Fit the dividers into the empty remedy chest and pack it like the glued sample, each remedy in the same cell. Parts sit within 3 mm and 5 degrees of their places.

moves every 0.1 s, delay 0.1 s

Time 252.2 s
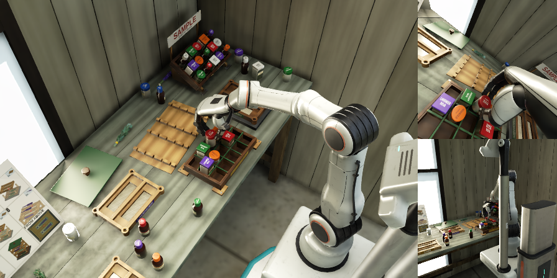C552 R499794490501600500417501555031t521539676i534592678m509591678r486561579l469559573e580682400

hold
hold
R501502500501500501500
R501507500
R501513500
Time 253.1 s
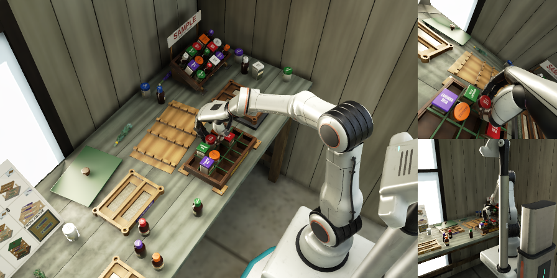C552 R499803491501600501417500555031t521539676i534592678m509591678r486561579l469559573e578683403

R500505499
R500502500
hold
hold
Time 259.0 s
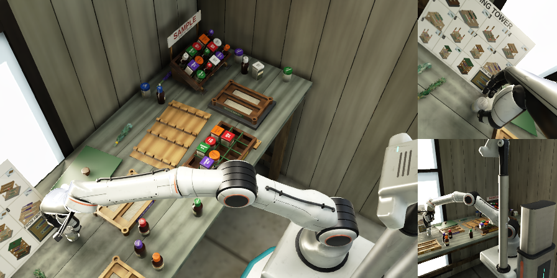C552 R381802400500600501412500547046t521533676i534600678m509600678r486557594l469556584e515720387

R502511501
R502507501
hold
hold
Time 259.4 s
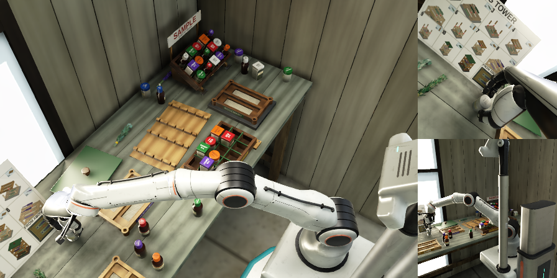C552 R381807401500600501412500547046t521533676i534600678m509600678r486557594l469556584e515721387

R501498500
Rt500504500i499496500m500495500
hold
Rt500504500m500495500
Rt500503500i500497500m500495500
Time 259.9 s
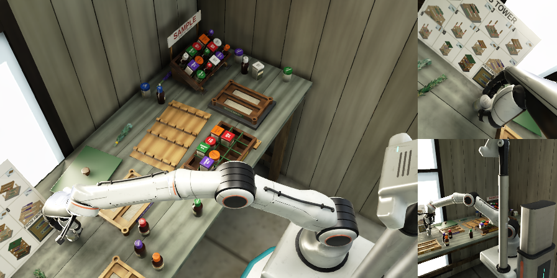C552 R381807401500600501412500547039t521535676i533597678m509596678r486557594l469556584e515721387

Rt500503500i500497500m500495500
Rt500504500i500497500m500499500
Rt500499500i500497500m500501500
Rt500503499i500501500m500498499
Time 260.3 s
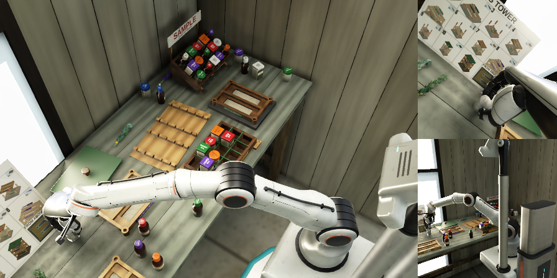C552 R381807401500600501412500547034t521537677i533594678m509593678r486557594l469556584e515721387

Rt501509498i500497499m500494498r500500497l501500498
Rt501513497i499496499m499493498r500500496l501501496
R502496500i499495499r500500496
R501491500r500500496l501501496
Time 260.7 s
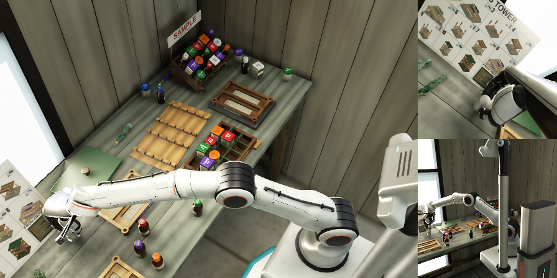C552 R381807401500600501412500547032t522539676i533594678m509592678r486557591l470556581e515721387

R501483500i500495499m500493498r500500496l501501497
R501475500r500500496l501501497
R502474500t500512498i499494499r500501496l500501497
R502481500t501514497i499494498m500493497r499501496l500501497
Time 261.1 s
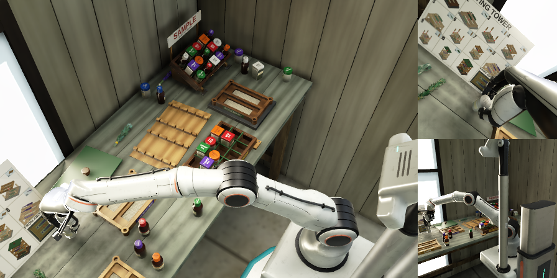C552 R381799401500600501412499547032t522539676i534593678m509591678r486557586l470558577e516720387

R501489500t501516496i499493498m500492497r499501496l500501497
Rr499501496l500501497
Rl500501497
Rr500502498
